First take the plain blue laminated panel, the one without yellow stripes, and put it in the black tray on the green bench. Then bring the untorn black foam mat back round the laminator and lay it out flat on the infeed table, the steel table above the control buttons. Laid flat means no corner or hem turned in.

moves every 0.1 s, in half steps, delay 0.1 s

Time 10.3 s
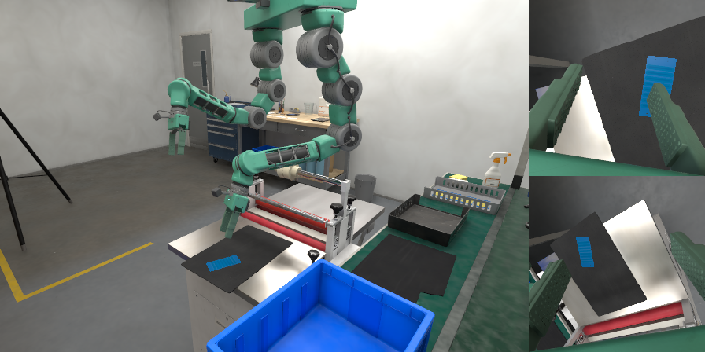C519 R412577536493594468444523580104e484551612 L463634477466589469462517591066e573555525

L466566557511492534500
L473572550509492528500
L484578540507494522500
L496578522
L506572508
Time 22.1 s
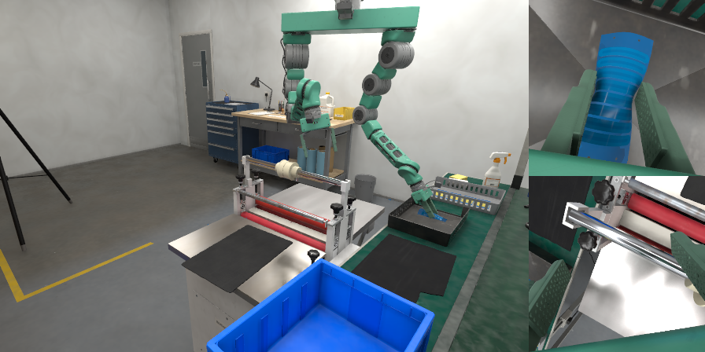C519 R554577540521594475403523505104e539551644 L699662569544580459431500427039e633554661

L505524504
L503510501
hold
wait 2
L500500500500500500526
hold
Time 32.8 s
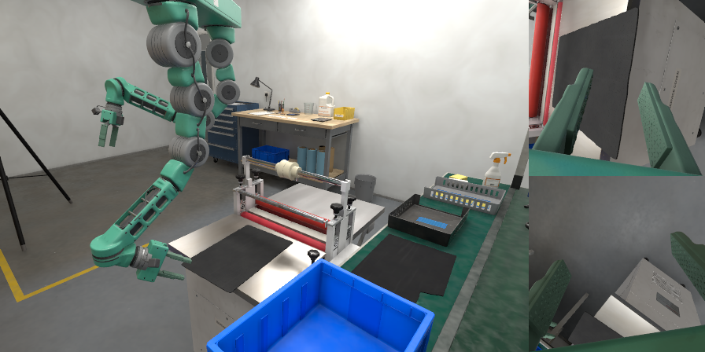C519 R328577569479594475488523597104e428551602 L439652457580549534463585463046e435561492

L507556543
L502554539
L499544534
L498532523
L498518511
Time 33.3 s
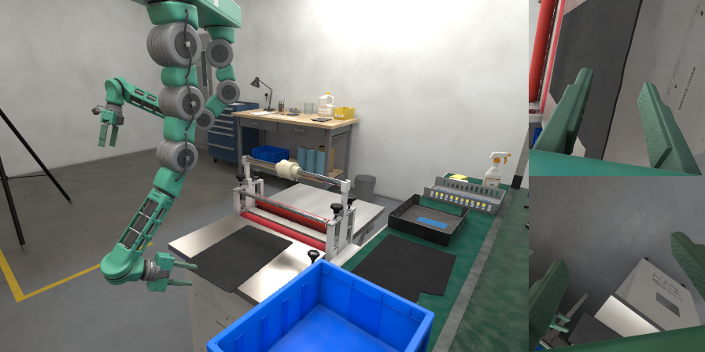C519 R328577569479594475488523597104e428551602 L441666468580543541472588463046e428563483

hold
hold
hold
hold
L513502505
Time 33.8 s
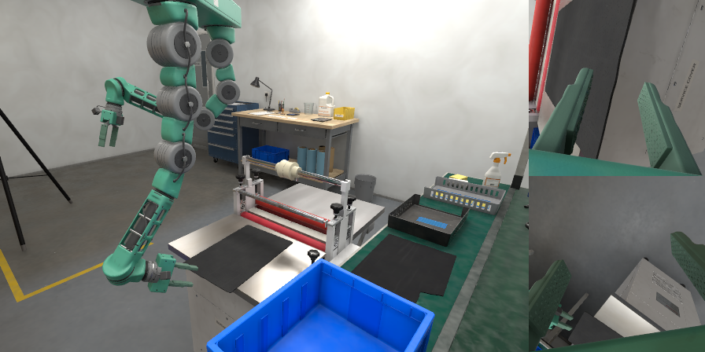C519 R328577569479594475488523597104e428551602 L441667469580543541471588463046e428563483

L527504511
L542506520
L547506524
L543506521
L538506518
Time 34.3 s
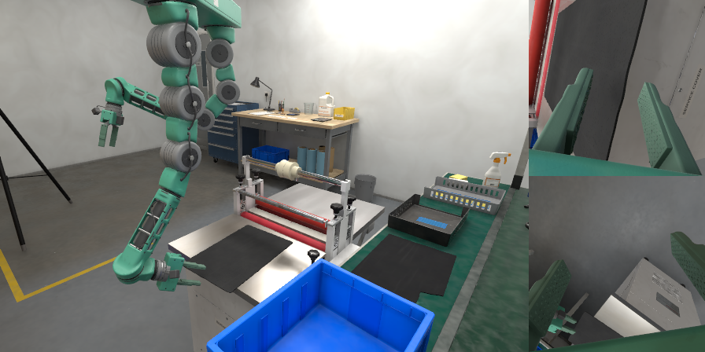C519 R328577569479594475488523597104e428551602 L450668473580544541471588463046e433563489

L527504511499500498500
L518502509
L509502506
hold
hold
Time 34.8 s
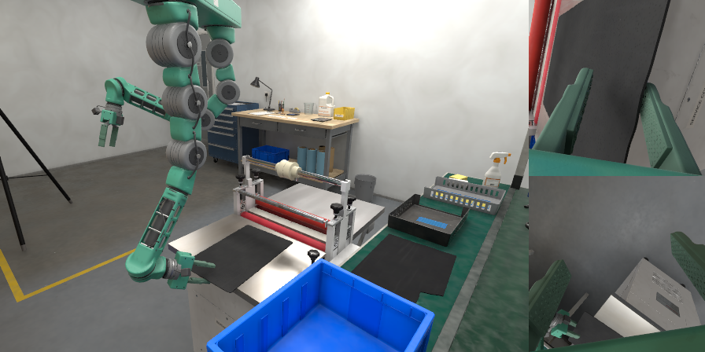C519 R328577569479594475488523597104e428551602 L455669475580543541472588462046e435563492

L499500498500500500460
L500500500500500500460
L500500500500500500460
hold
hold
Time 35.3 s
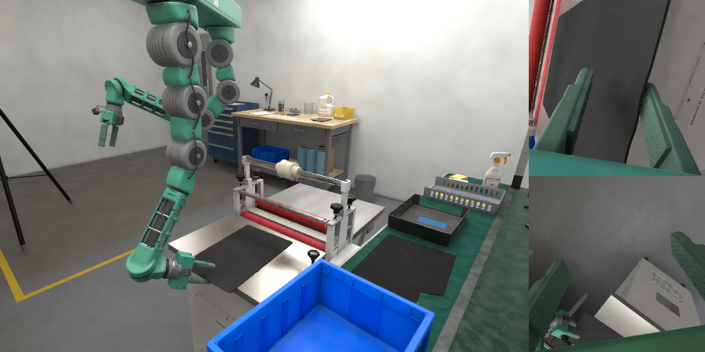C519 R328577569479594475488523597104e428551602 L455669475580543541472588462039e435563491

L500500500500500500461
hold
hold
hold
hold
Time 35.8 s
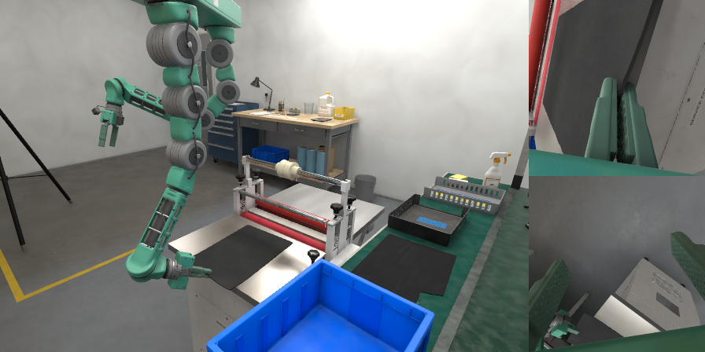C519 R328577569479594475488523597104e428551602 L455669475580543541472588462003e435563491

hold
hold
hold
hold
L500488500499500503500
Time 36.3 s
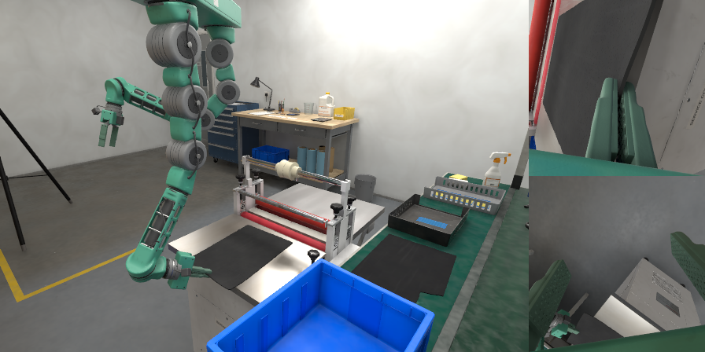C519 R328577569479594475488523597104e428551602 L455669475580543541472588462003e435563491

L500472500496500505500
L504452502490500507500
L505434504487500509500
L501414502485500513500
L499402498481500515500
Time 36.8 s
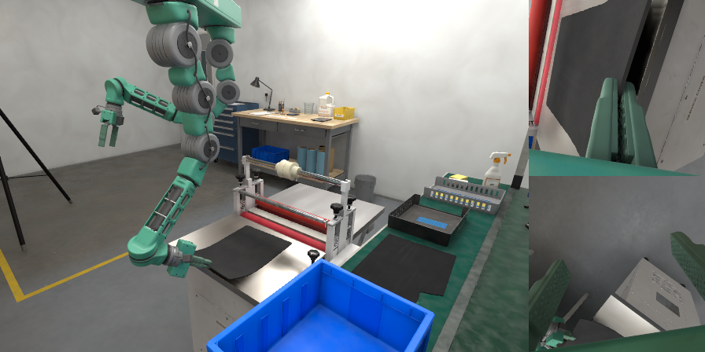C519 R328577569479594475488523597104e428551602 L455658475577551538466583456003e444560504

L493400490483506514500
L490404482486514512500
L486412476491524508500
L484418472493532507500
L480416467493536507500
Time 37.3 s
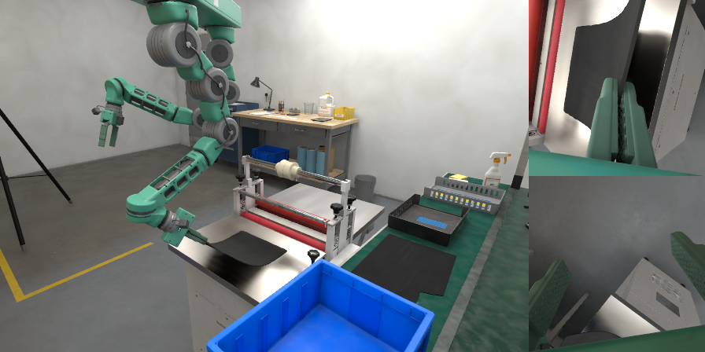C519 R328577569479594475488523597104e428551602 L452632471574565519449572453003e462548521

L477416462496536508500
L474414457496538508500
L471414457494538509500e545474489
L470412455494538509500
L468414452496536508500
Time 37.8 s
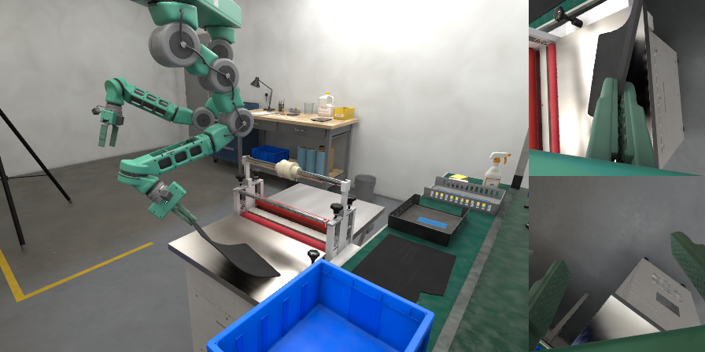C519 R328577569479594475488523597104e428551602 L446610461570571492431565468003e475540519

L465416449494536506500
L464422450494538506500
L465428451498538504500
L465432451500538500500
L464434450500538500500
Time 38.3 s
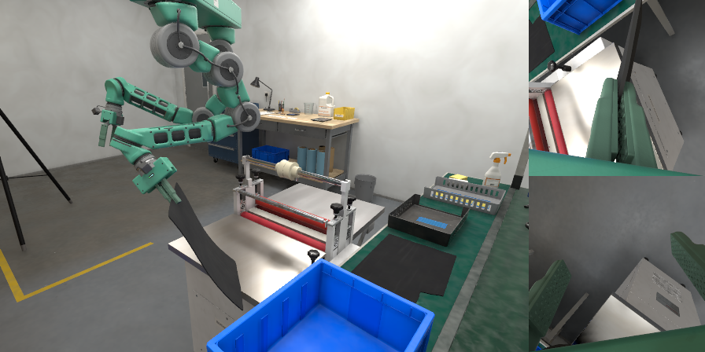C519 R328577569479594475488523597104e428551602 L436590448560573468421561491003e479536517

L464436450500538500500
L463438448500538500500
L460436445500538500500
L459438443500538500500
L458438444500538500500
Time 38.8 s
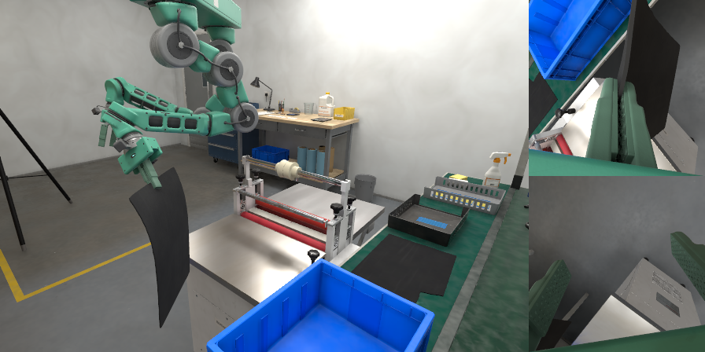C519 R328577569479594475488523597104e428551602 L428576436548573452422561515003e477536517

L456438445498538501500
L456438445498538501500
L456438445500538500500
L456436445500538500500
L457438447500538500500
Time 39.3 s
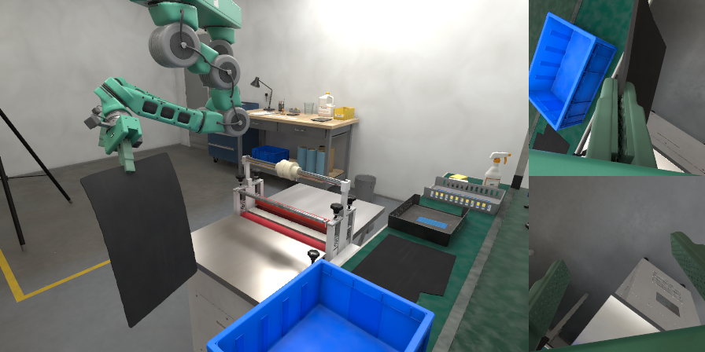C519 R328577569479594475488523597104e428551602 L416558420528573438433561542003e467541517

L455438448498540501500
L455438448498538501500
L454436449500538500500
L453436448500538500500
L454438449500540500500
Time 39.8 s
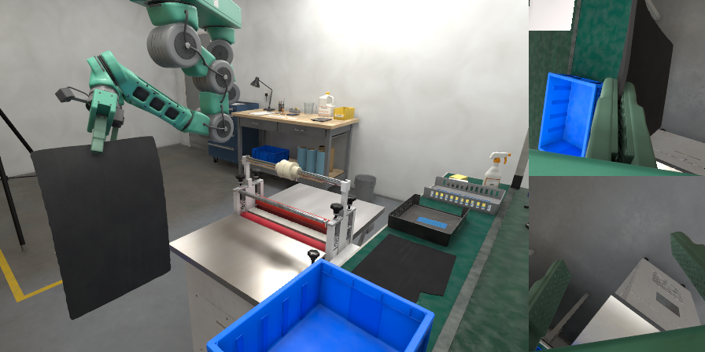C519 R328577569479594475488523597104e428551602 L404542407506573432450561562003e452546512

L456438450500540500500
L456438453500538500500
L462444458500532500500
L468454466498528501500
L476468475498520501500
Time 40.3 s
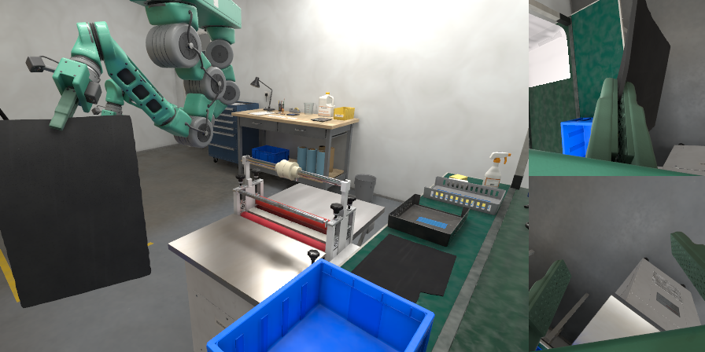C519 R328576569479594475488523597104e428551602 L395528396487573433469561573003e440546500

L484478484500514500500
L492488491500508500500
hold
L500500500
hold
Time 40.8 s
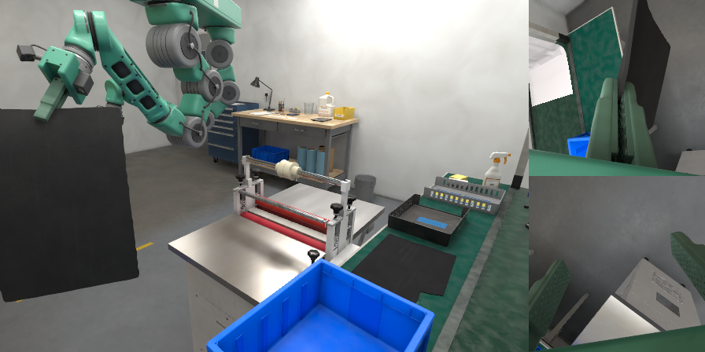C519 R328577569479594475488523597104e428551602 L392525393480573434475561575003e436545494

hold
hold
hold
hold
hold
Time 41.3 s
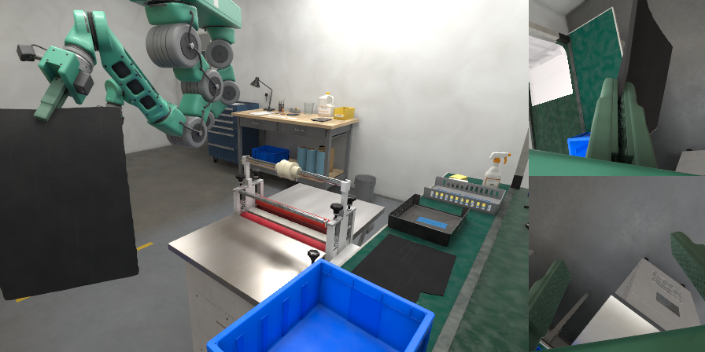C519 R328577569479594475488523597104e428551602 L392524393480573434475561575003e436545494

hold
hold
hold
B498499501
B494496504
B490493508
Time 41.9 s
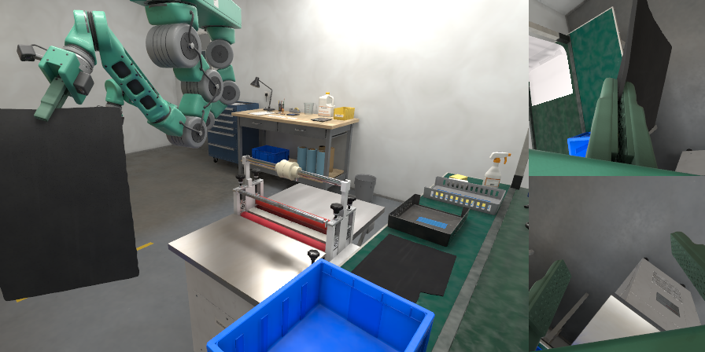C519 R328576569479594475488523597104e428551602 L392524393480573434475561575003e437545495

B485490511
B481486514
B477483517
B472480521
B468477524
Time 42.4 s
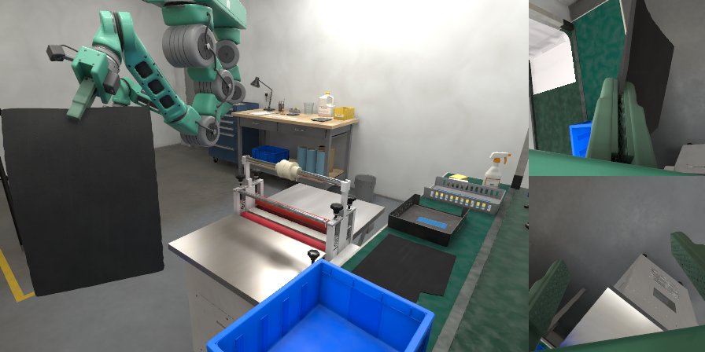C519 R338576569480594474483523596104e437551608 L411524397484573433471561574003e452545501

B465475526
B461472529
B458469532
B455467534
B452465536
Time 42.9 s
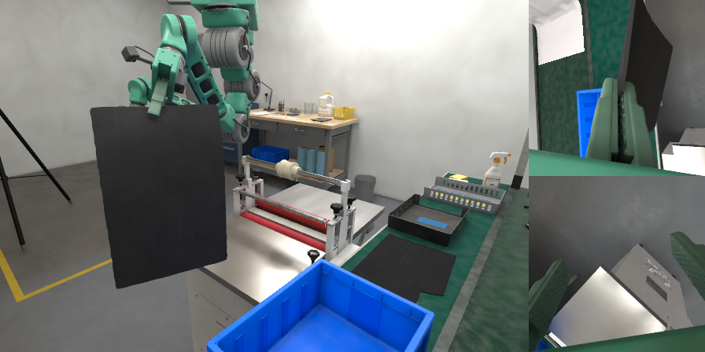C519 R356577570483595472474523594104e450551618 L446524406490573432465561571003e474545512

B449462538
B448461540
B446460541
B444458542
B443457543
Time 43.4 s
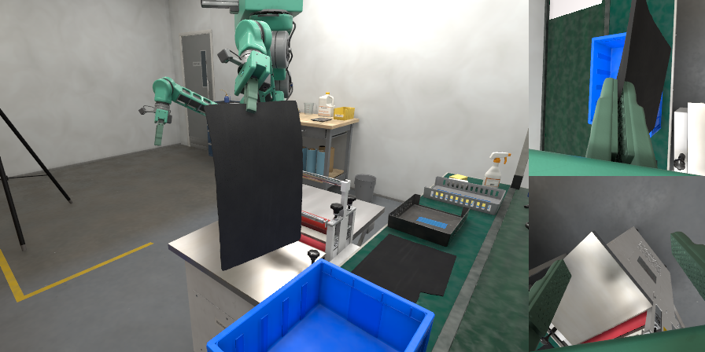C519 R387576576488594470459523588104e473551641 L501524429501573431454561564003e516545541

B443457544
B442456545
B442456545
B440455546
B441456544
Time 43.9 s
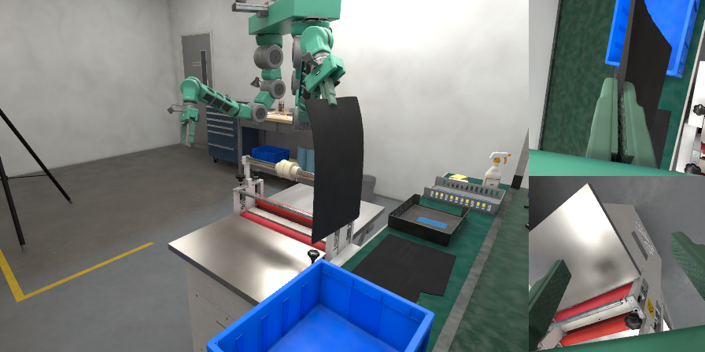C519 R416577588493595468445523580104e491551666 L555525462513573433444561556003e550545575

B441456544
B443457544
B444458543
L500500500 B446460541
B448462539
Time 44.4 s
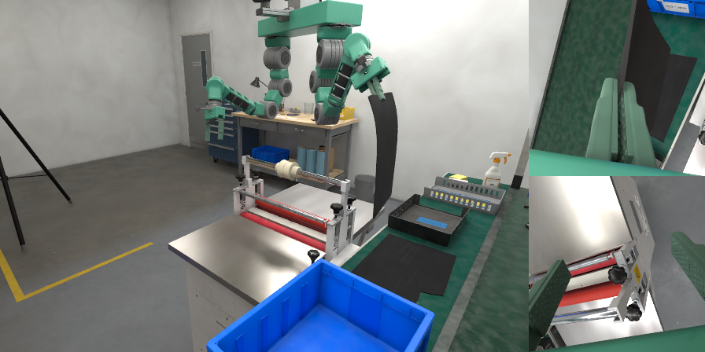C519 R444577604498595467432523570104e504551693 L601525503524573436435561545003e577545613

B451464538
B453465536
B456467533
B459470531
B462473529
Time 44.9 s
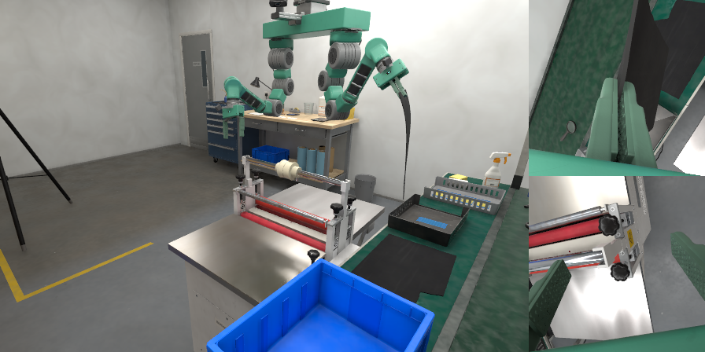C519 R462577619502595467424523561104e510551712 L630525538532573439430561537003e591545641

B465475526
B469478523
B473481520
B477484517
B482487513
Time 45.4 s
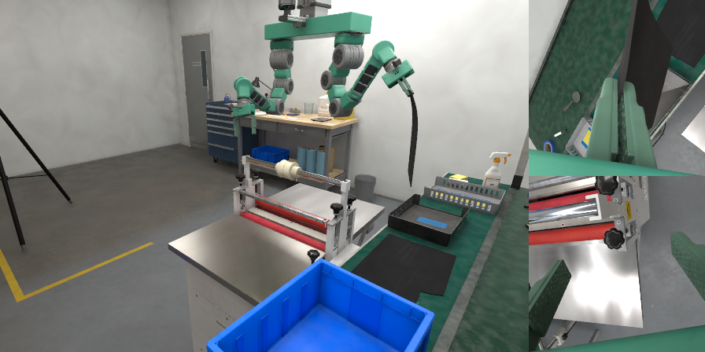C519 R474577632506594468419523553104e513551729 L650525567537573443427561530003e601545666

B487490510
B491494507
B495497504
hold
hold
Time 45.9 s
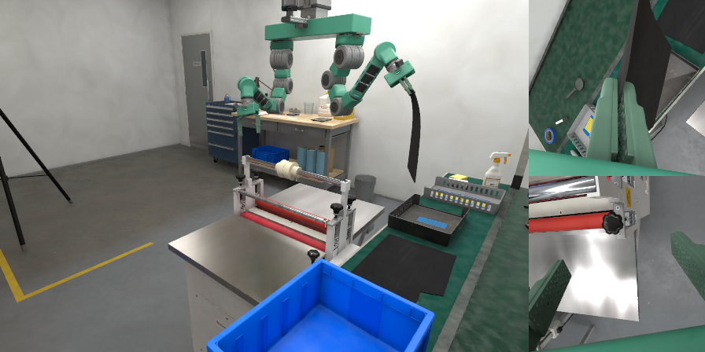C519 R479577637507594468417523550104e514551735 L656525579539573444426561527003e604545675

hold
hold
hold
hold
hold
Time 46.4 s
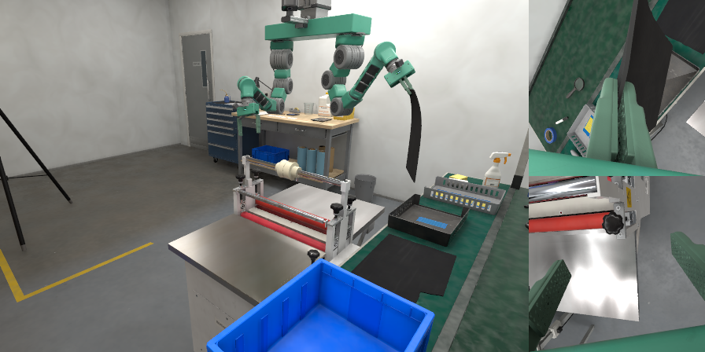C519 R479577636507594468417523550104e514551735 L656525578539573444426561527003e604545675

hold
hold
hold
L486514505500502500500
L471532507500506500500
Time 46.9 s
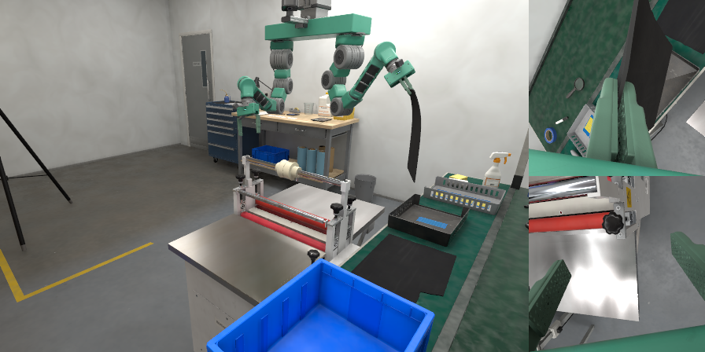C519 R479577636507594468417523550104e514551735 L656525578539573444426561527003e604545675

L452552511500510500500
L440566514498512501500
L431574515498514501500
L426580519500516500500
L422582521500516500500
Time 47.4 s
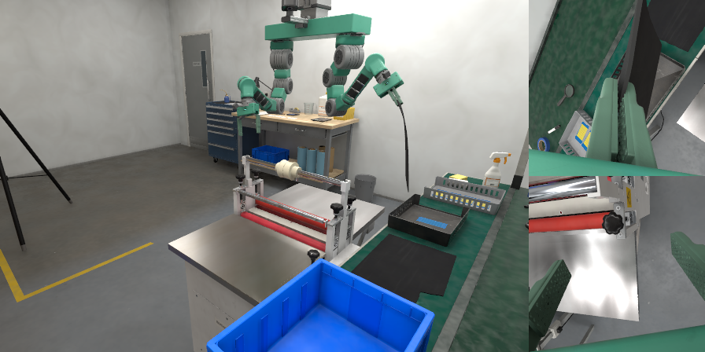C519 R479577637507594468417523550104e514551735 L642540582534573440429561534003e599548697

L422582524500516500500
L421580527499516503500
L420578528501516502500
L420576532500514500500
L420574535500514500500
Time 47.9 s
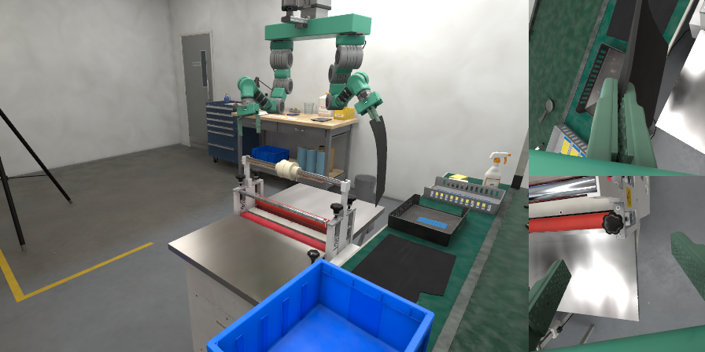C519 R478577637507594468417523550104e514551735 L621561588525573436434561544003e609539721

L418572539500514500500
L417572542500514500500
L419568545500512500500
L421564551501508502500
L422558555
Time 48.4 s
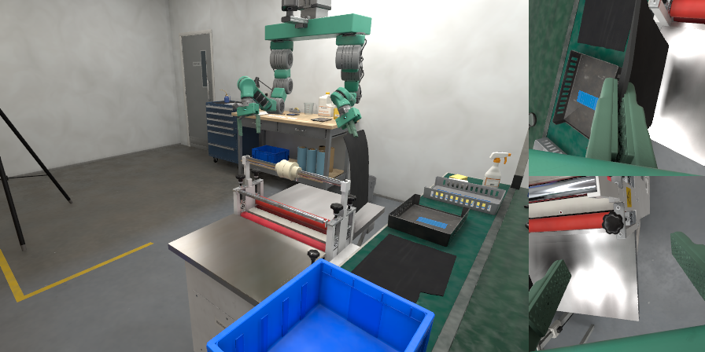C519 R479577637507594468417523550104e514551735 L601579599519572434439562550003e641532720

L424554559
L425554560
L424558563502502499500
L424562563
L426566562
